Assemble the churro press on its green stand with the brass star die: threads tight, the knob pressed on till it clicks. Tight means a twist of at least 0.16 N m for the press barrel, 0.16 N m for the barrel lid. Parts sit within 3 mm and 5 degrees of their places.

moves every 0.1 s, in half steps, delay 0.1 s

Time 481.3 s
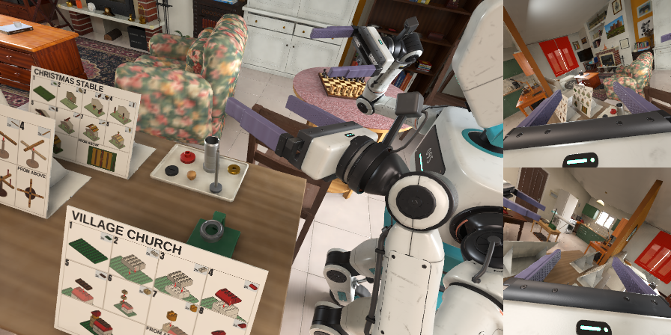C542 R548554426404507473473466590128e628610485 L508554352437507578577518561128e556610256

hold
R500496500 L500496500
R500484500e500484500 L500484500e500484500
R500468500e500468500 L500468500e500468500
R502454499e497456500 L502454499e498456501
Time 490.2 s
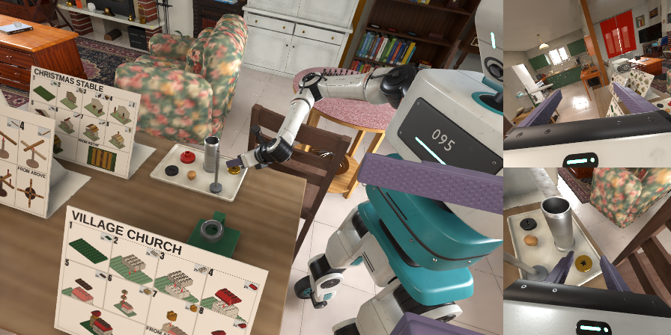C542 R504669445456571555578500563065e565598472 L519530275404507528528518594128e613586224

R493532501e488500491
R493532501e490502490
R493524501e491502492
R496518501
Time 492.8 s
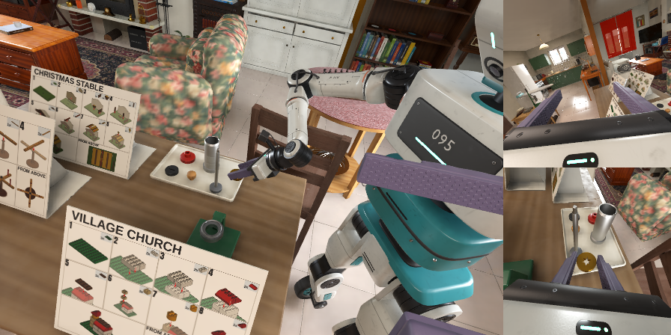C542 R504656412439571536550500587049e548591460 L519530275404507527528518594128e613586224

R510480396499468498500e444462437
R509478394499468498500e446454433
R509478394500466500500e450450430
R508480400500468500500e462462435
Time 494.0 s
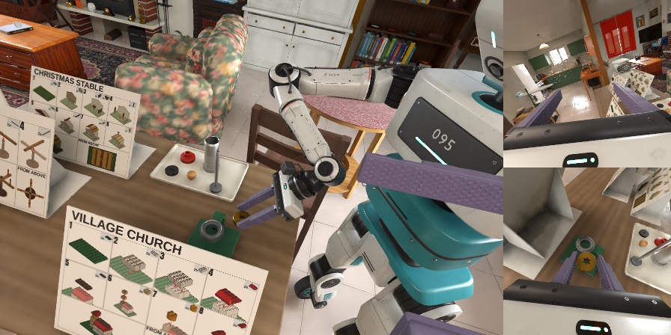C542 R508646361429571497496500600049e530578431 L519530275404507528528518594128e613586224

R501500502
hold
R486502498
R462504497
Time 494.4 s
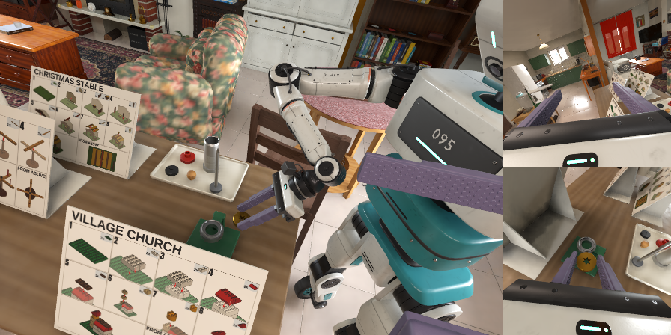C542 R508646361429571497496500600049e531578431 L519530275404507528528518594128e613586224

R441504496
R432502494499500498500e499484506
R437504494
R448510495500500500500
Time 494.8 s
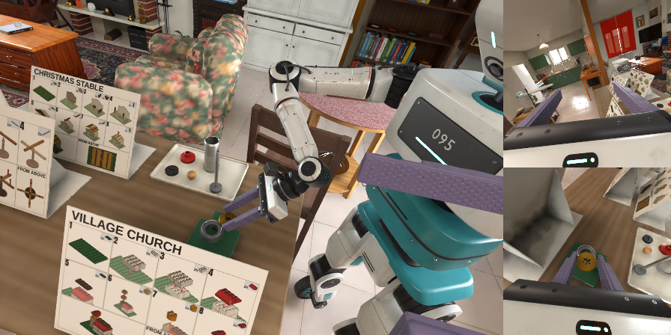C542 R495648360430571497496500600049e531576433 L519530275404507528528518594128e613586224

R465516497
R483520498
R494522499
R500518500
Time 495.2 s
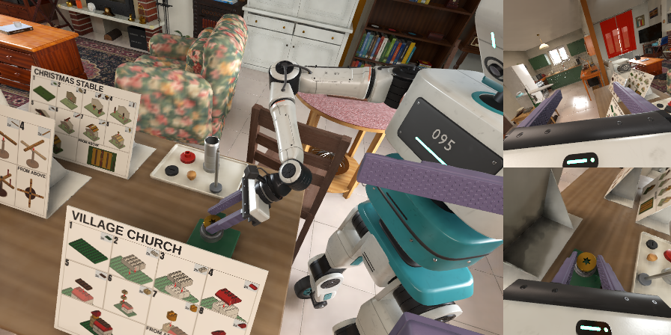C542 R488652360430571497496500600049e531578432 L519530275404507528528518594128e613586224

R502510499
hold
R500500500
hold
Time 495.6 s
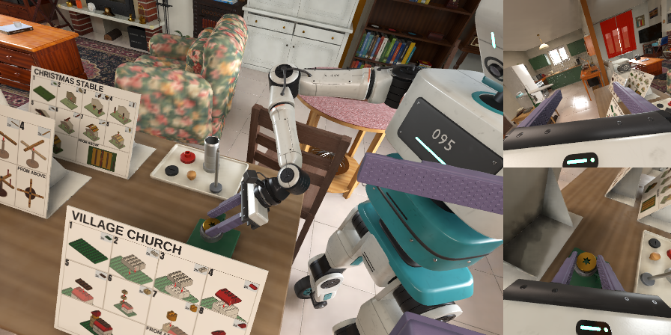C542 R488654359430571497496500600049e531579431 L519530275404507528528518594128e613586224

hold
R501502502
R501506502
R498508501
R500508500
R502508499
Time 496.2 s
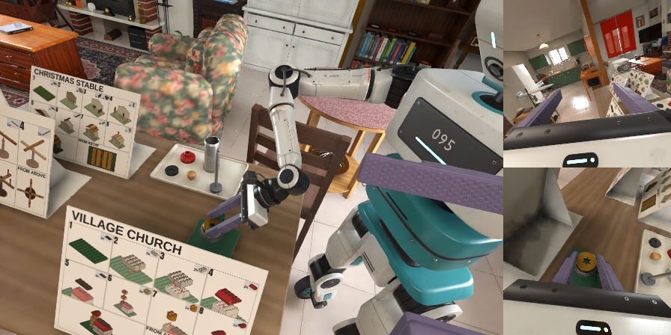C542 R488655360430571497496500600049e531580431 L519530275404507528528518594128e613586224

hold
hold
hold
R500500500500500500500
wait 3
R500500500500500500529
hold
hold
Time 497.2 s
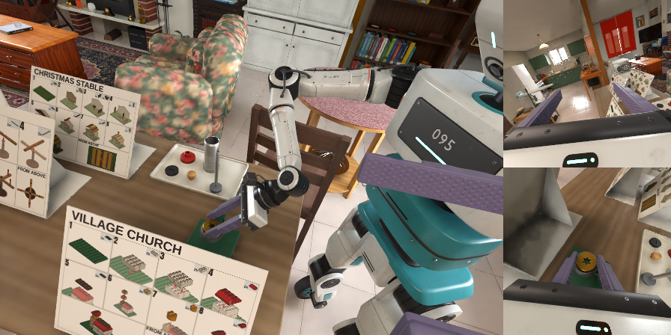C542 R488656360429571497496500600049e531580431 L519530275404507528528518594128e613586224

hold
hold
hold
R503490500
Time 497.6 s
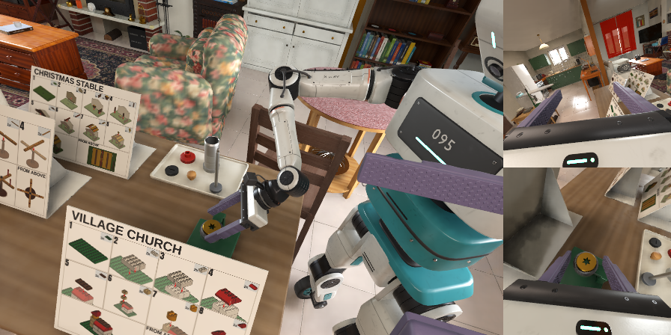C542 R488656360429571497496500600078e531580431 L519530275404507528528518594128e613586224

R514464502
R520442512499504496500
R513434536496512488500
R503438559494518482500
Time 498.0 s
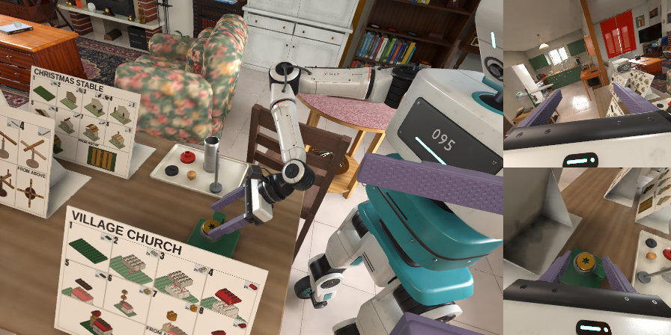C542 R491647362431572498498501600078e531575436 L519530275404507528528518594128e613586224

R493444579492522481500e520454571
R488450588492524481500e526454576
R487452591493524478500
R487456591492526476500
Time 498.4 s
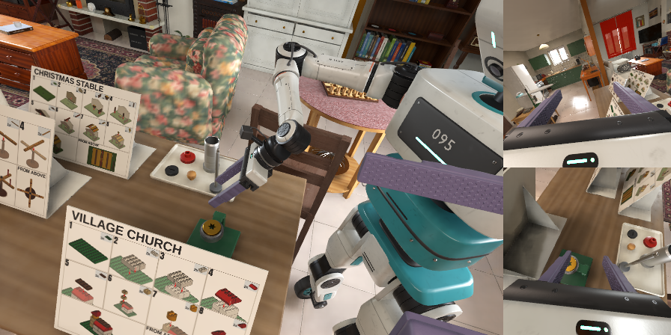C542 R489633381444583505517506598078e537566452 L519530275404507528528518594128e613586224

R486458589490526477500
R486466589492526476500
R487478591492526476500
R487492591492526476500
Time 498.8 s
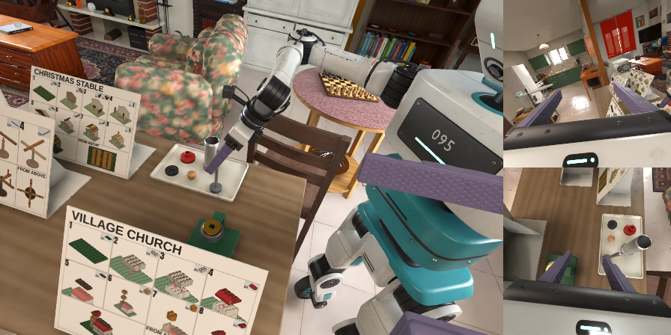C542 R487626399459591507535509593078e545563464 L519530275404507528528518594128e613586224

R486510592492526476500
R486524592492526476500e522504526
R486534592491526479500e520506520
R487538591491526479500e518506516
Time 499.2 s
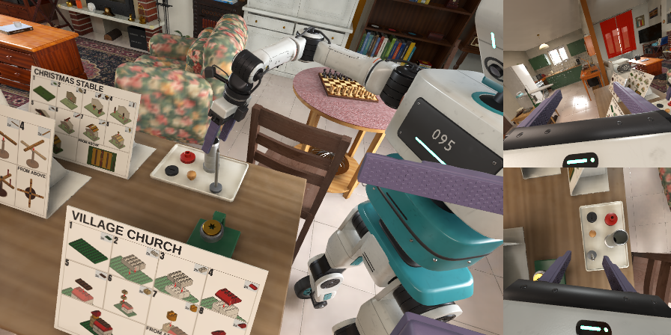C542 R484629419478597506554507584078e551564470 L519530275404507528528518594128e613586224

R489538587491524479500
R489532577494522482500
R490528566495518484500
R493522553496514488500
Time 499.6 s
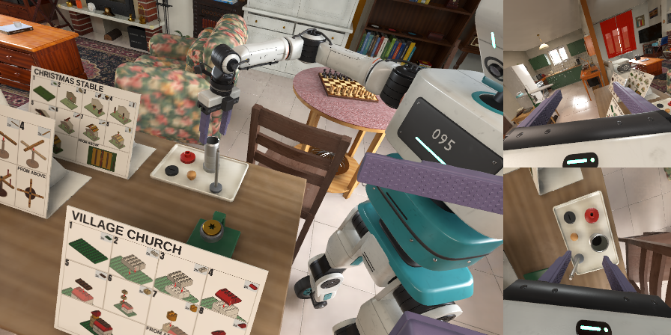C542 R482637437494600502569503573078e552566471 L519530275404507528528518594128e613586224

R494518541498512491500
R497512528498508494500
R497506512
hold
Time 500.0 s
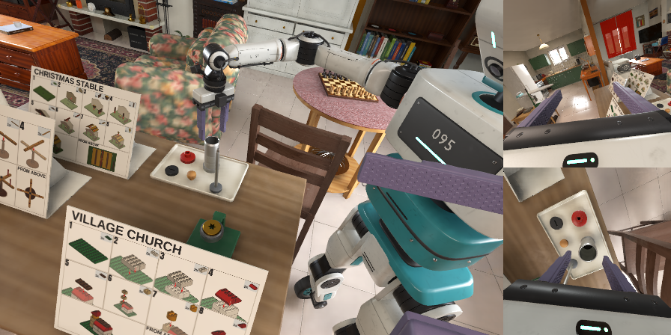C542 R481640445500600500574500567078e551567470 L519530275404507528528518594128e613586224

R500500500
hold
R500512500
R500540500
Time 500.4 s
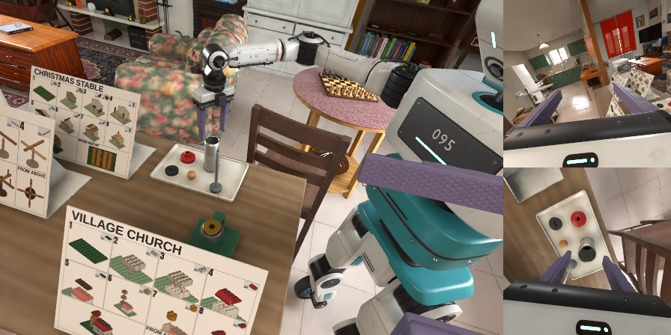C542 R481641445500600500574500567078e551567470 L519530275404507528528518594128e613586224

R502564499502502499500
R502570499
R502562499
R501548502
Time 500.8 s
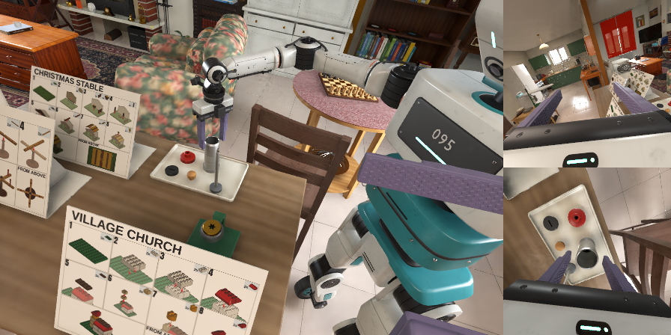C542 R481654445501600501575499567078e550572469 L519530275404507528528518594128e613586224

R500534500
R500524500
R500516500
hold
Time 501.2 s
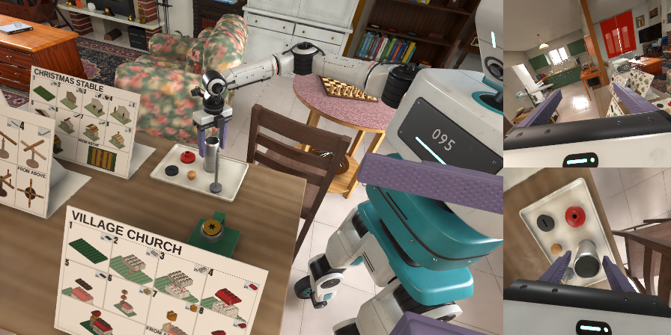C542 R481661445501600501575499567078e549574468 L519530275404507528528518594128e613586224

hold
hold
R500500500500500500460
R500500500500500500460
R500500500500500500460
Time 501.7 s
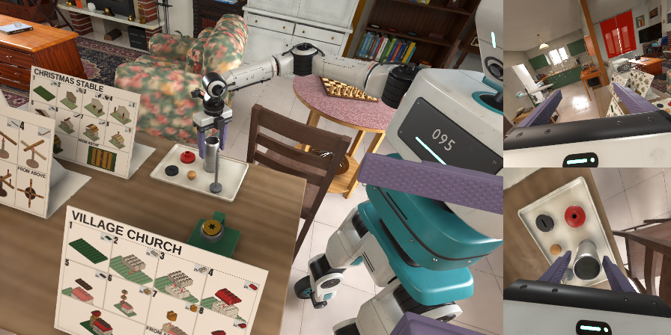C542 R481661445501600501575499567063e549574468 L519530275404507528528518594128e613586224

R500500500500500500460
R501500502500500500490
R501500502500500500490
R500488500500500500490
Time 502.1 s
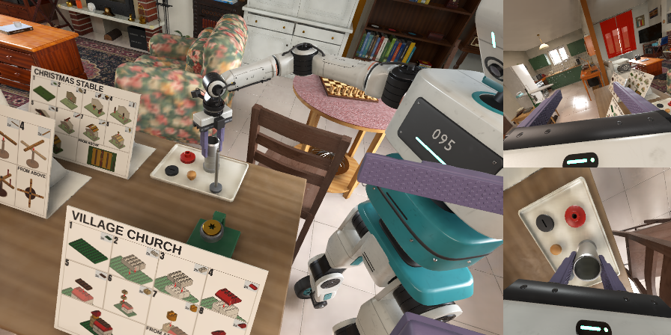C542 R481661445500600500574500567053e550574468 L519530275404507528528518594128e613586224

R500458500
R495432491500496500500
R490430475500484500500
R482442458500474500500
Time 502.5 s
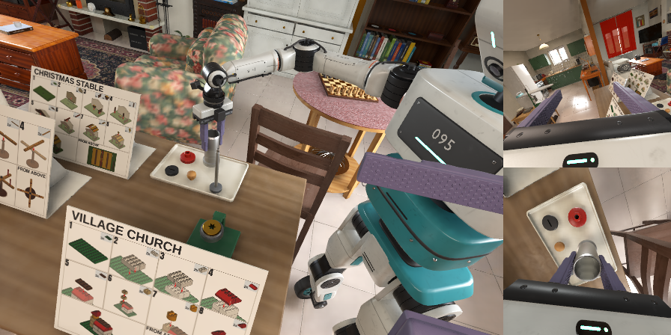C542 R480650442500600500571500571053e549571468 L519530275404507528528518594128e613586224

R476452443500468500500e470482468
R471460434500466500500e465482459
R470466429500464500500e462484451
R471472431500464500500
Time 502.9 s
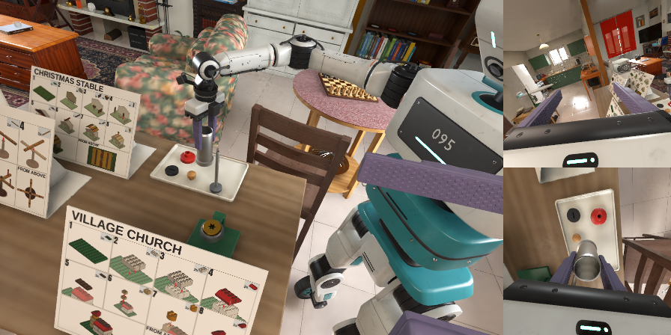C542 R474641429501600501551499586053e542567460 L519530275404507527528518594128e613586224

R471472434498464501500
R472472435498464501500
R472472435500462503500
R475474436501462502500
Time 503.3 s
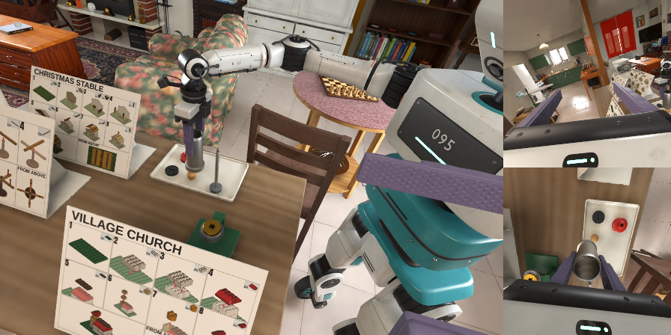C542 R468635414500600500524500597053e535565448 L519530275404507527528518594128e613586224

R484476437500464500500
R493478439500464500500
R506482442501464502500
R518486445498464501500
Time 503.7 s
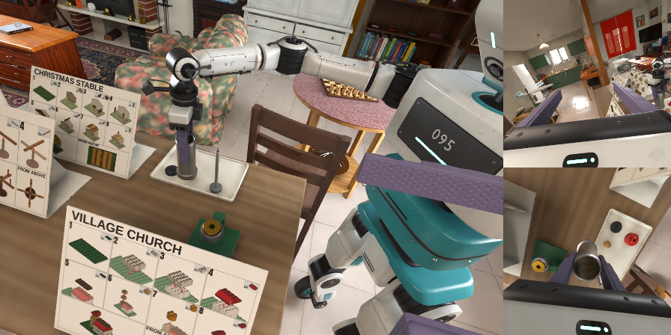C542 R466631401500600501497499600053e531563438 L519530275404507527528518594128e613586224

R531490448498464501500
R542494452500464500500
R553496454499464498500
R558498454499464498500
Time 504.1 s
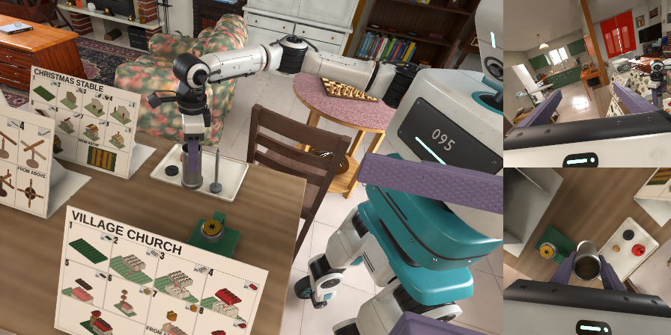C542 R475630390499600500469500595053e532563440 L519530275404507528528518594128e613586224

R560498453500464500500
R560498453500464500500
R561498455500464497500
R560500456500464497500
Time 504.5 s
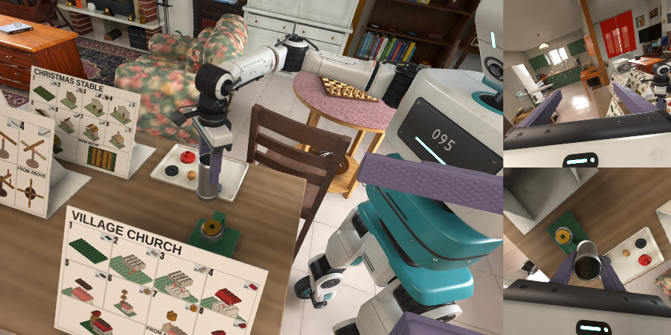C542 R488629380499600500444499583053e532563441 L519530275404507528528518594128e613586224

R555500457499468498500
R549500462499472498500
R538498470500476500500
R527498479500484500500
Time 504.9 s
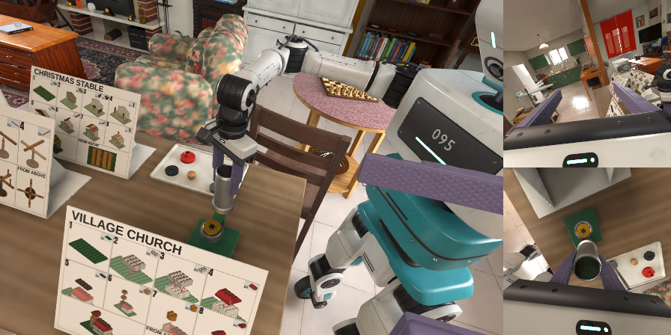C542 R498630372499600500427499569053e532563439 L519530275404507528528518594128e613586224

R513498490499492498500
hold
hold
R481502479
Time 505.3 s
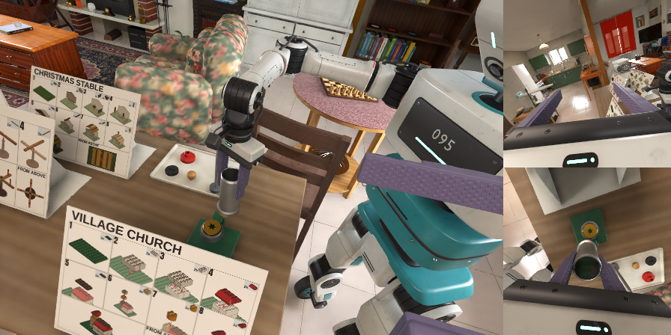C542 R500630371500600499425500566053e532563439 L519530275404507528528518594128e613586224

R464506457
R459510451
R464512457501502502500
R476518473
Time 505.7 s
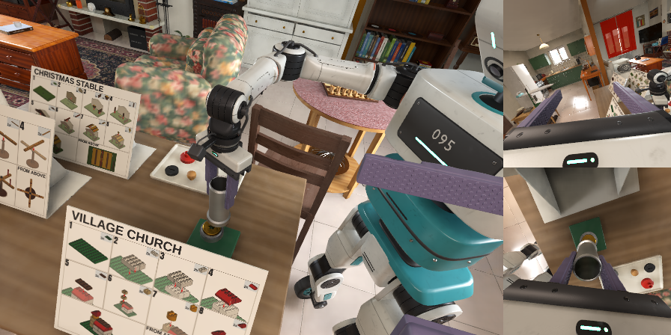C542 R492632361501600500425501567053e529564427 L518530275404507527528518594128e613586224

R489524489
R496522498
R500514500
R500506500
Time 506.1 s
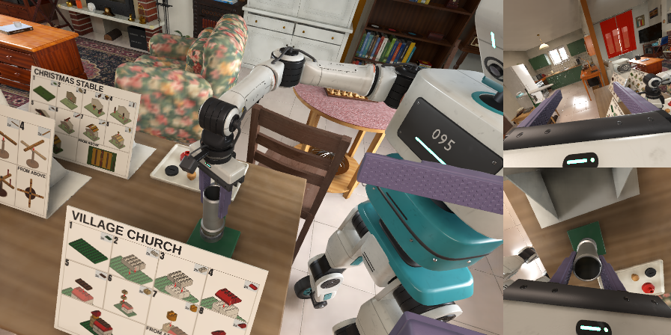C542 R491636360500600500425500567053e528566425 L519530275404507528528518594128e613586224

hold
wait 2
R502500499500498500500
R502504499
R502508499
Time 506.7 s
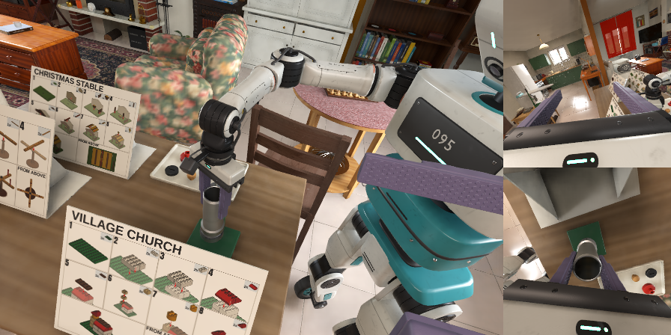C542 R491637360500600500425500566053e528567425 L519530275404507528528518594128e613586224

R502508499
R500508500
R500508500
R500508500
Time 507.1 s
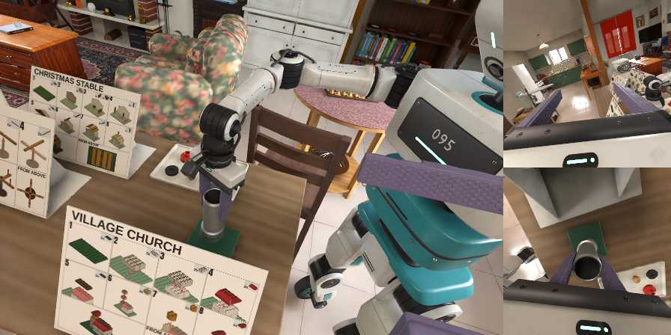C542 R491639359500600500425500566053e528568424 L519530275404507528528518594128e613586224

R500500500
hold
hold
hold
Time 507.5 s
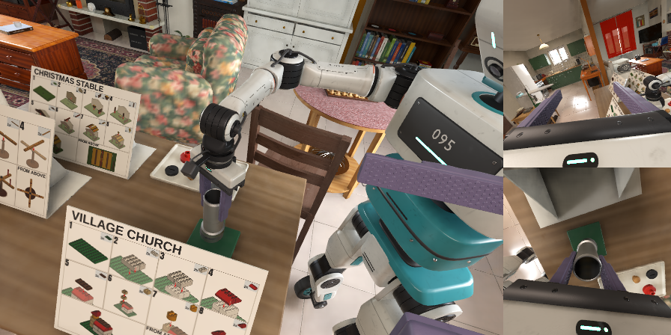C542 R491639359500600500425500566053e528568425 L519530275404507528528518594128e613586224

hold
hold
R500500500500540500500
R500500500500582500500
R500500500500598500500
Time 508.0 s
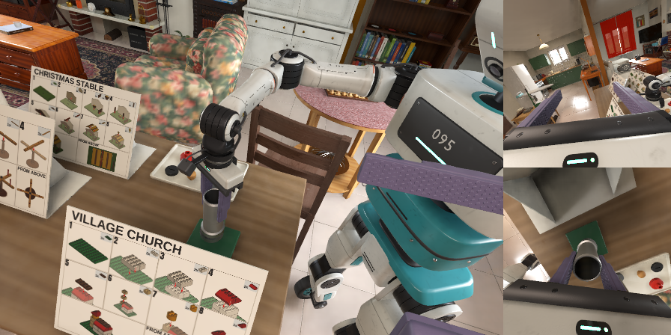C542 R490639360500600500448500585053e528568424 L518530275404507528528518594128e613586224

R504498499498598501500
R504498499498598501500
R504498499498598501500
R504498499498598501500
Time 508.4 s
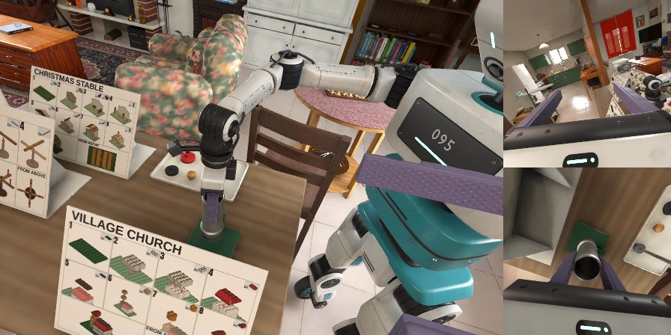C542 R490639359500600500520500598053e528568424 L518530275404507528528518594128e613586224

R504498499498598501500
R504498499498596501500
R503498500498596501500
R503498500498598501500
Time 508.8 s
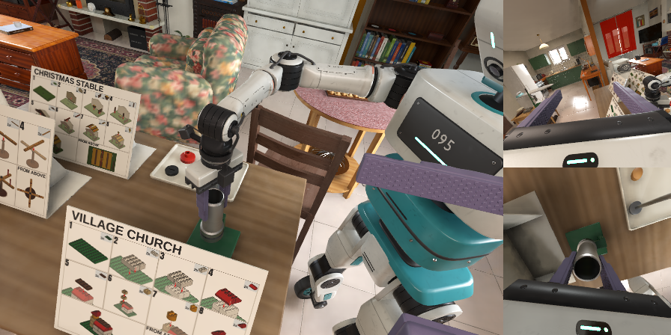C542 R490639359500600500580500559053e528569424 L518530275404507528528518594128e613586224

R504498502500598503500
R506498501500598503500
R504498502500592503500
R504498502498558501500
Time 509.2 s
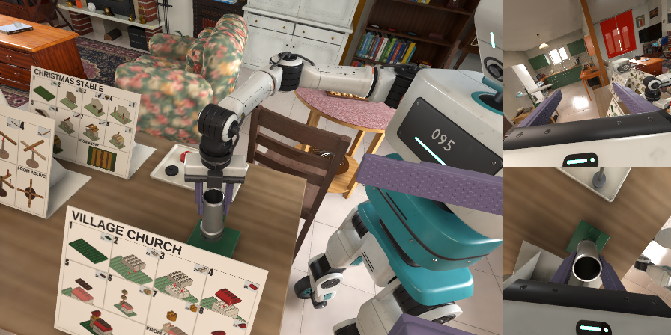C542 R490639359500600500600500491053e528569424 L518530275404507528528518594128e613586224

hold
hold
R506498501
R501498502500500500500
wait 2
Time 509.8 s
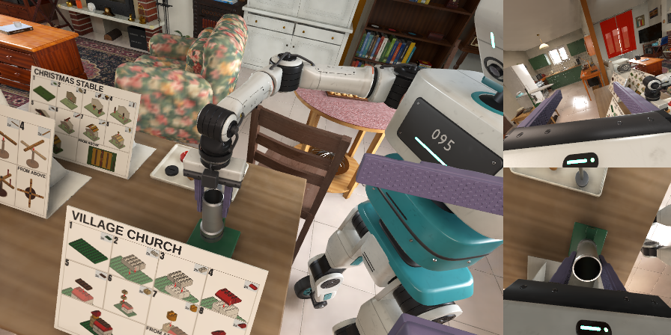C542 R490639359500600500598500481053e528569424 L518530275404507528528518594128e613586224

hold
R500498500500500500500
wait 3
R500498500500500500514
R500500500500500500510
hold
hold
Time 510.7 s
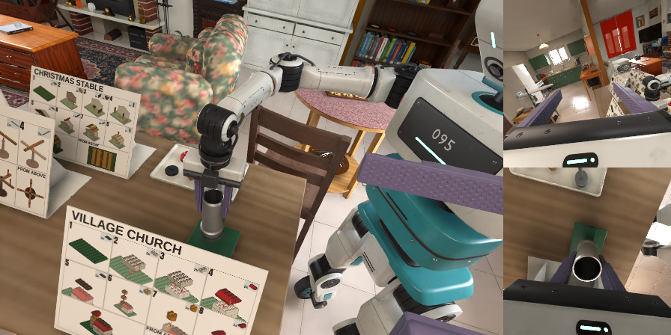C542 R490639359500600500598500481066e528569424 L519530275404507528528518594128e613586224

hold
R501500502501470502500
R504500502501426502500
R506500501500398500500
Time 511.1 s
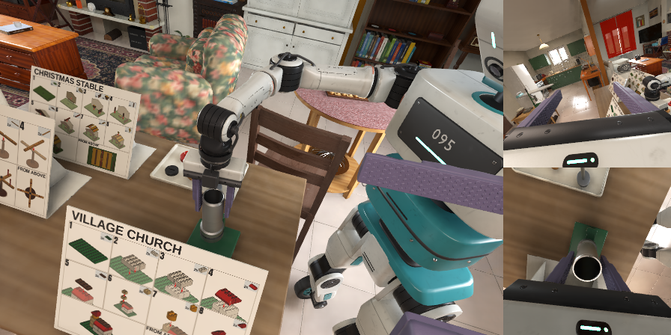C542 R490639359500600501600500498063e528569424 L519530275404507528528518594128e613586224

R503500500500392500500
R500500500500392500500
R499500498500392500500
R500500500500392500500
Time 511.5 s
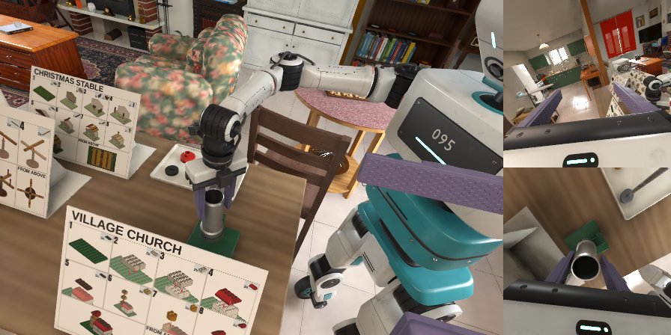C542 R491639360500600500570500571063e528569424 L519530275404507528528518594128e613586224

R500500500500392500500
R500500500500392500500
R500500500501392502500
R500500500501392502500
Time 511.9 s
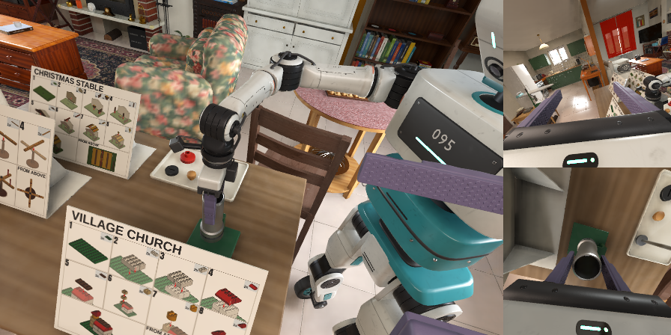C542 R491639359500600500496500600063e528569425 L519530275404507528528518594128e613586224

R500500500502392499500
R500500500502392499500
R500500500500392500500
R500500500500392500500
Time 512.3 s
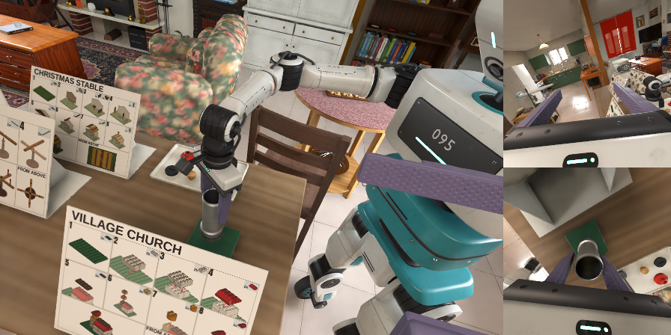C542 R491639359500600500424499565063e528569424 L519530275404507528528518594128e613586224

R500500500500392500500
R500500500500392500500
R498500501502392499500
R500500500502392499500
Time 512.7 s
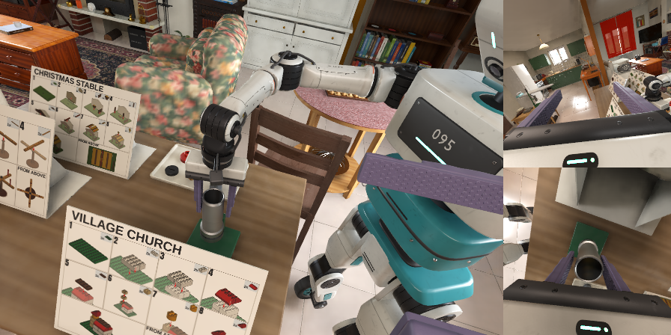C542 R491639359499600500401499489063e528569424 L519530275404507528528518594128e613586224

R500500500500392500500
R500500500500392500500
R500500500500394500500
R500500500500392500500
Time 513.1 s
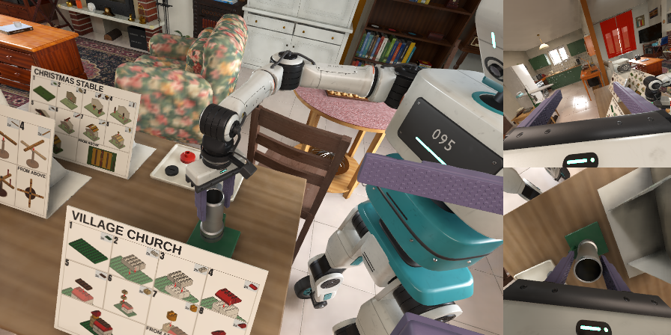C542 R491639359500600500440500420063e528569425 L519530275404507528528518594128e613586224

R500500500501392502500
R500500500503392500500
R500500500502392499500
R500500500500392500500
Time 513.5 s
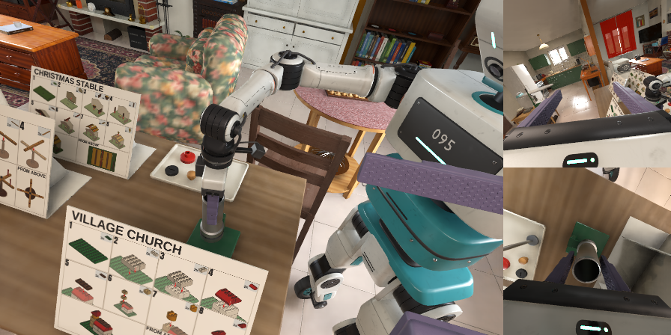C542 R491639359500600500517500401063e528568424 L519530275404507528528518594128e613586224

R500500500500394500500
R500500500500420500500
R500500500500464500500
hold
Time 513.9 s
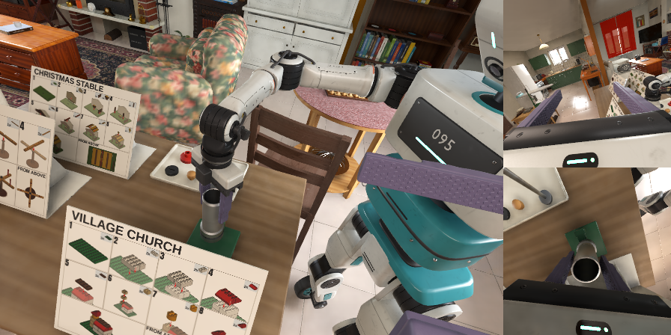C542 R491639359500600500574500433063e528568425 L519530275404507528528518594128e613586224

hold
R500500500500500500483
hold
hold
hold
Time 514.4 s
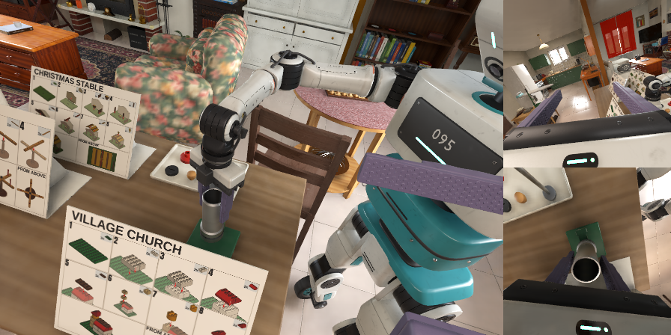C542 R491639360499600500574500433054e528568425 L519530275404507528528518594128e613586224

hold
hold
R503498498500510500500
R503500498500550500500
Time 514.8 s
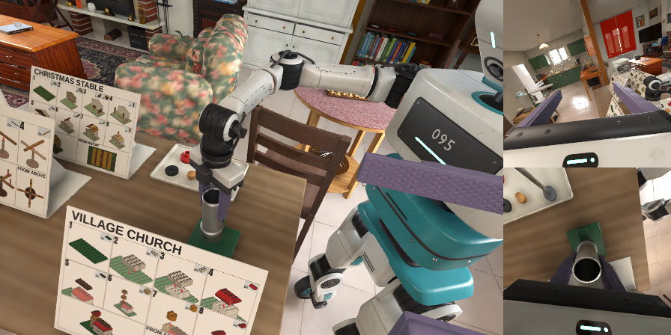C542 R490639360500600500574500432053e528568425 L519530275404507528528518594128e613586224

R503500498500590500500e500492500
R503500498500606500500
R503500498500608500504
R502500499500608500500
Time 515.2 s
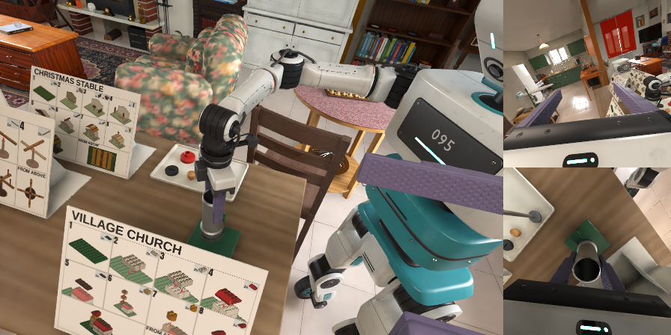C542 R490639360500600500518500402053e528567424 L519530275404507528528518594128e613586224

R502500499500610500500
R503500500498610501500
R503500500498608501500
R503500500498608501500
